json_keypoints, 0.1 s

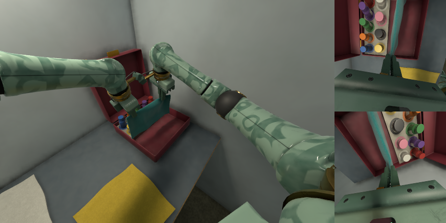R 618 -232 209, 16 -6 -98, 94 31 14, 4. L 561 -77 210, 20 -20 -96, -94 -31 -14, 4. Camera 150 -36 565, 68 -32 -66, -43 -90 0
{"right": {"points": [598.2, -224.9, 326.8, 606.4, -235.9, 206.9, 629.0, -228.3, 210.2]}, "left": {"points": [536.2, -53.6, 324.7, 549.3, -80.8, 208.0, 572.0, -73.3, 211.3]}}

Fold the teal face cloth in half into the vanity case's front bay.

{"right": {"points": [615.0, -227.0, 325.9, 631.0, -238.4, 207.0, 650.7, -230.4, 210.9]}, "left": {"points": [543.6, -61.0, 323.6, 564.0, -87.4, 207.8, 583.8, -79.4, 211.5]}}
